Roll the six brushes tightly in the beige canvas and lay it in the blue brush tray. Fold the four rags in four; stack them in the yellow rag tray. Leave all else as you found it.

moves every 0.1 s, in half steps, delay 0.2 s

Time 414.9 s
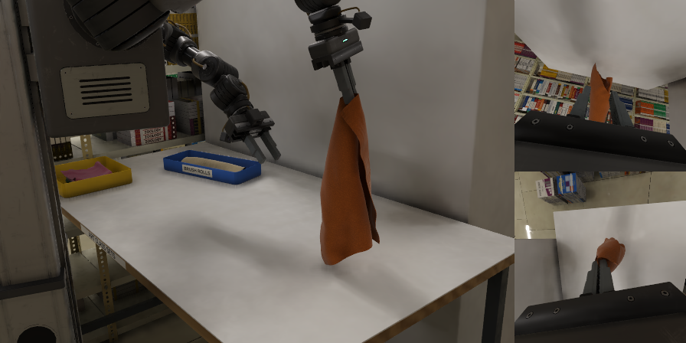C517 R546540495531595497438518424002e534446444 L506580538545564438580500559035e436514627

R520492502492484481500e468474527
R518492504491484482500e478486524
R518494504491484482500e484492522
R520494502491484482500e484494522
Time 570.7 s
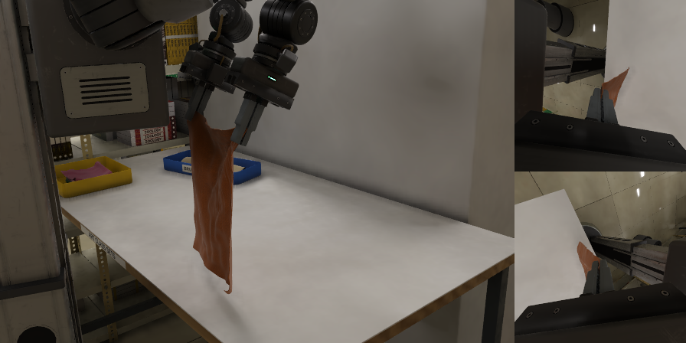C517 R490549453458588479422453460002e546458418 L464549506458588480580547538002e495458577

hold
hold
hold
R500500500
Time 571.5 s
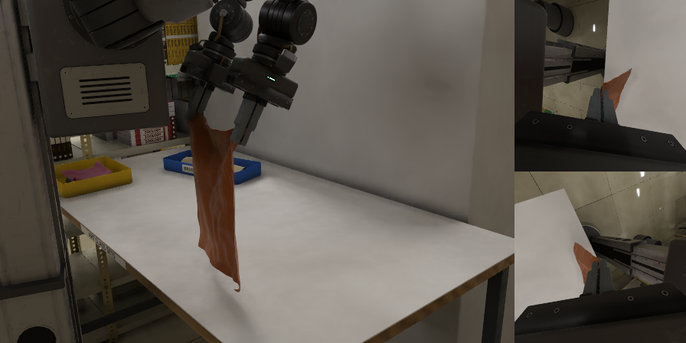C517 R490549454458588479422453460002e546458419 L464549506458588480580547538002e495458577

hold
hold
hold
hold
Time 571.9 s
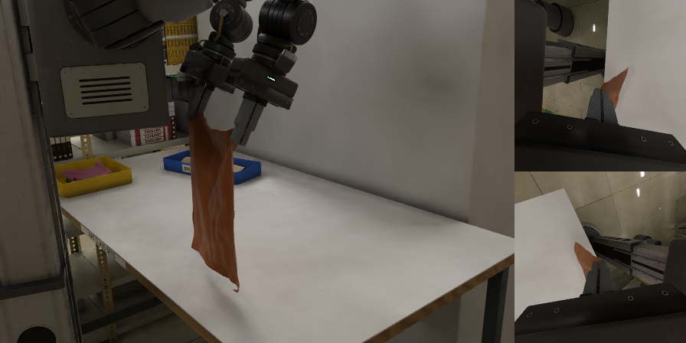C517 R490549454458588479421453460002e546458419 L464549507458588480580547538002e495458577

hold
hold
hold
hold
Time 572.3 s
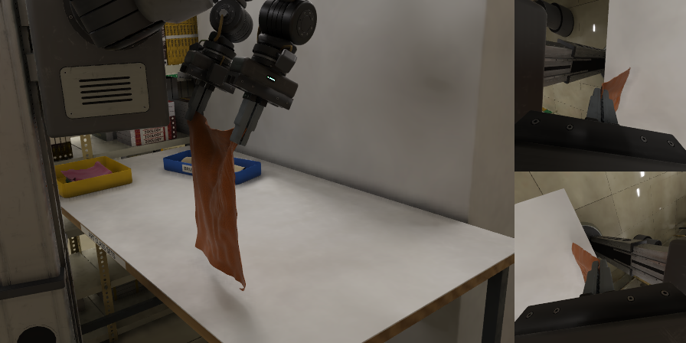C517 R490549454458588479422453460002e546458419 L464549507458588480580547538002e495458577

hold
hold
hold
hold
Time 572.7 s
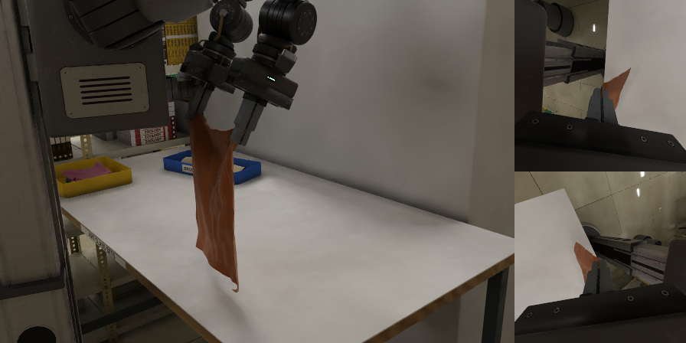C517 R490549454458588479422453460002e546458419 L464549506458588480580547538002e495458577

hold
hold
hold
hold
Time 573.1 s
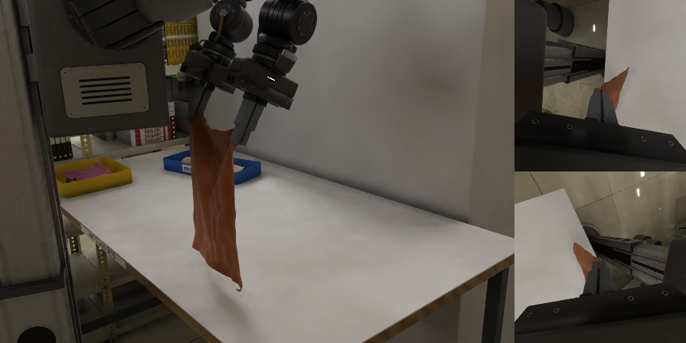C517 R490549454458588479421453460002e546458419 L464549507458588480580547538002e495458577

hold
hold
hold
hold
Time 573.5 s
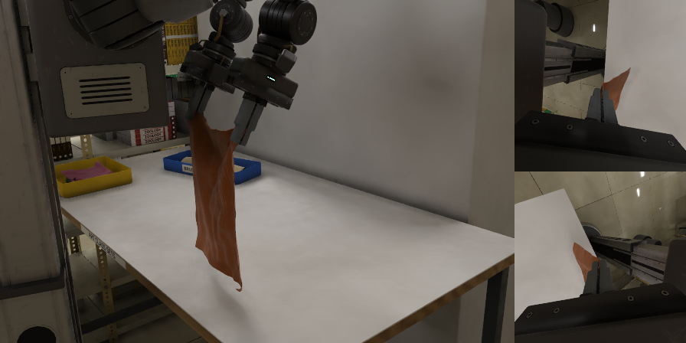C517 R490549454458588479421453460002e546458419 L464549507458588480580547538002e495458577

hold
hold
hold
hold
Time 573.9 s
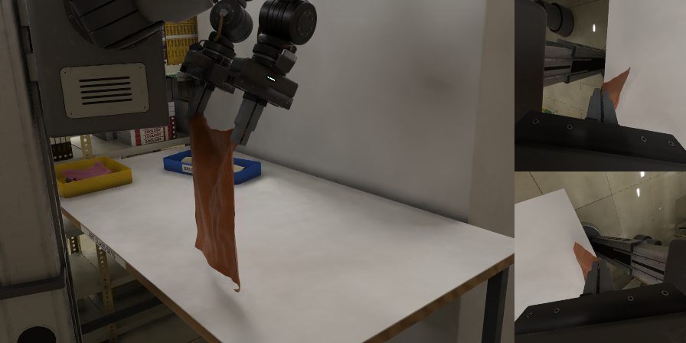C517 R490549454458588479421453460002e546458419 L464549507458588480580547538002e495458577

hold
hold
R508506504 L506508505
R517514509502502499500 L517516509500498500500
R528522514500504497500 L527524515
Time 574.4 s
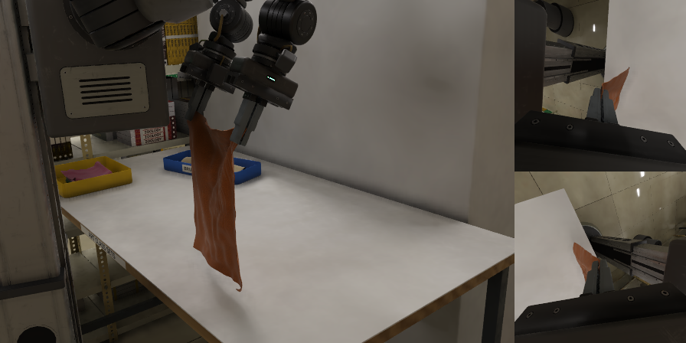C517 R490549454458588479422453460002e546458419 L464549507458588480580547538002e495458577

R533528517500504497500 L532528515500498497500
R535530519500502497500 L535530519502498496500
R533532517 L535530519
R535530516502500496500 L533530517500500497500
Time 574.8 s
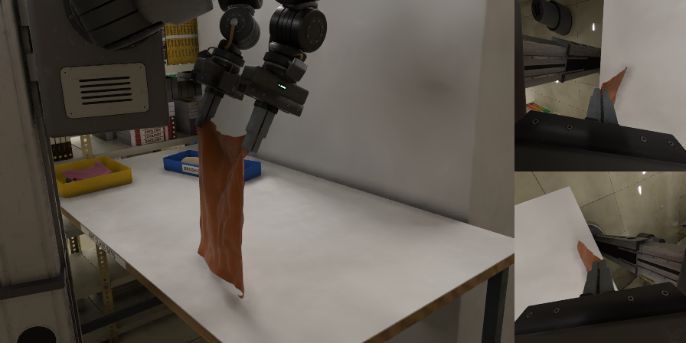C517 R495554456459589480420454461002e547461419 L469554509459589480580546539002e496461579

R533532517 L534532514500500497500e504516502
R533532517502500496500 L535532516502500496500
R533532517e502514516 L533532517
R535532516 L533534517
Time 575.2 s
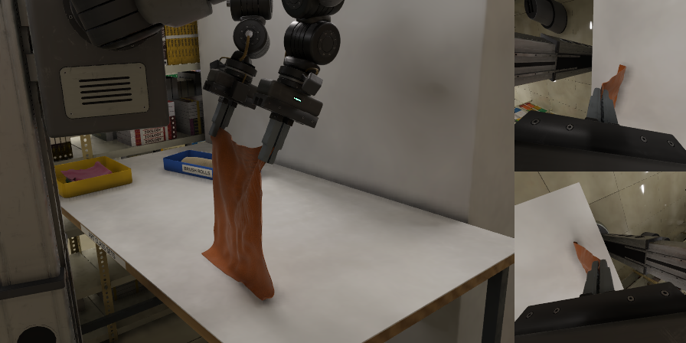C517 R502560460460590481419456461002e548465421 L476560513460590480581544539002e496465581

R533532517502500499500 L532534515502500499500
R532532515 L532532515
R532534515502500496500 L532532515500500497500
R531534514 L529534515500500497500
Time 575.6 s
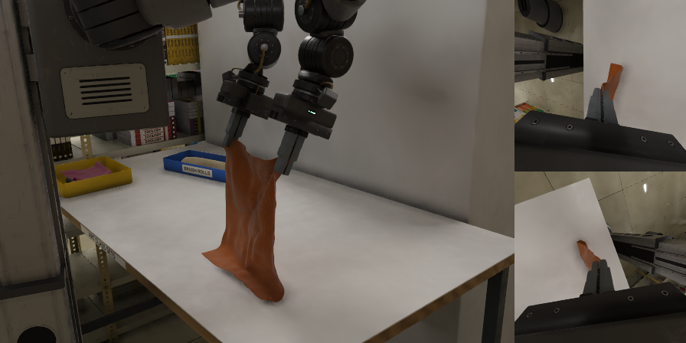C517 R509567463461590481419457460002e549469424 L483567516461590481581543540002e497469581

R531534517 L529534515502500496500
R531534517500500497500 L531536517
R532534515502500496500 L532534515
R532536515 L532536515500500497500
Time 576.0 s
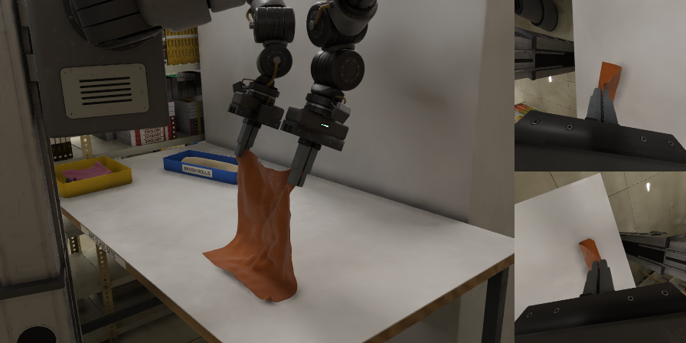C517 R515573466463591482418458460002e549474427 L489573519463591482582541540002e498474581

R529536515 L532534515e507514492
R529534515500500497500 L532536515502500496500e507518492
R531534517 L531536514e508518491
R532534515502500496500 L529536515
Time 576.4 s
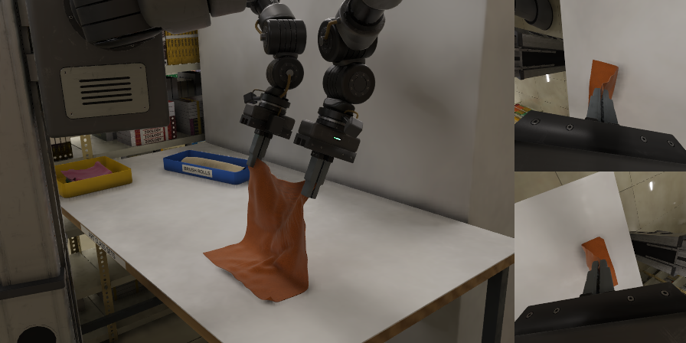C517 R521580469464592482418460460002e550478430 L496580522464592482582540540002e500478580

R532534515 L532532515500500497500
R531536514 L531536517e503534500
R531534517502500499500 L531534514502500496500e502538503
R532534515502502496500 L531534517e501540502
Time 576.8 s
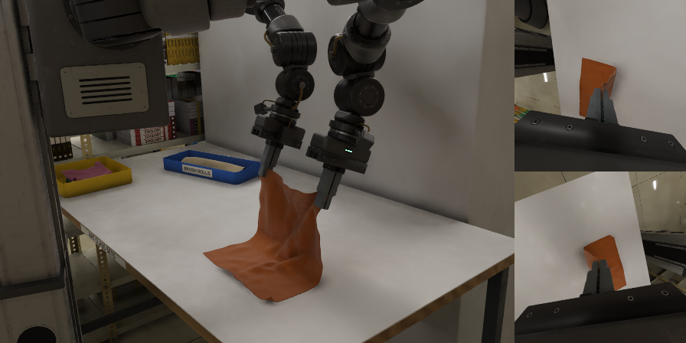C517 R528587472466592483417462459002e549483434 L502587525465592483583539540002e501482579

R531534517e498536514 L532534515e504528492
R532536515e497540515 L529536515502500499500
R531536514502500499500 L531536514502500496500
R532536515 L531536514e504534495
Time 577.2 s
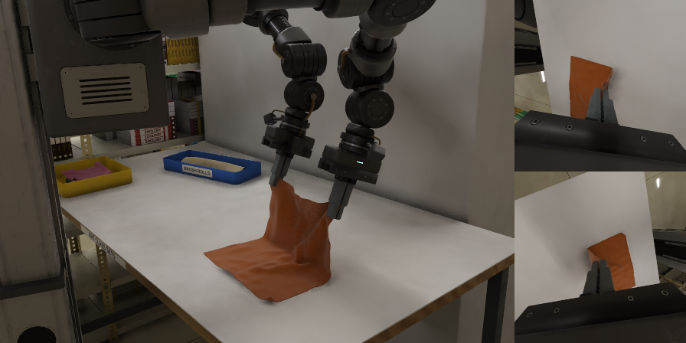C517 R534594475467593484416463460002e549488438 L508594528466593483583537540002e502489579

R529532515502500496500 L529534515e502538496
R519520511e496522511 L519520511e500528500
Le500510500
L499500498502500499500
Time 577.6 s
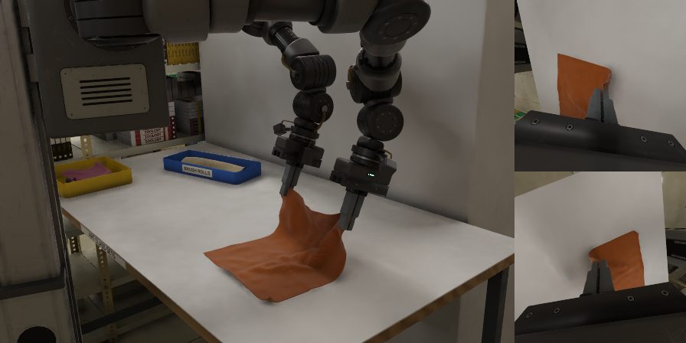C517 R540601478468594485416465459002e548495442 L514601531468593484584536541002e502495577

R498500497 L499498498
hold
hold
hold
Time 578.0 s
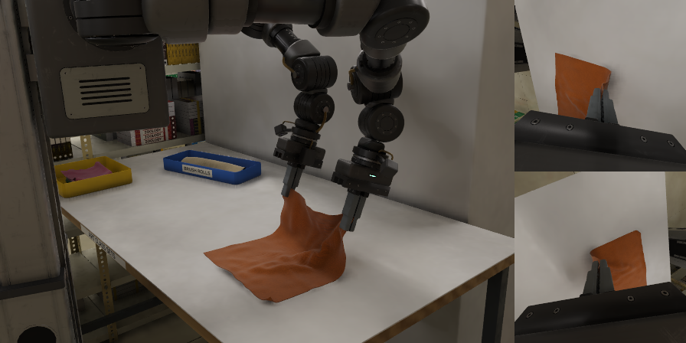C517 R540601478469594485416465459002e548497442 L514601531468594485584535541002e502496577

R512512506 L512514506
R524526512 L523526510
R532536515500500497500e488540527 L531536514500500497500
R533536517e486546521 L535536516e502534486
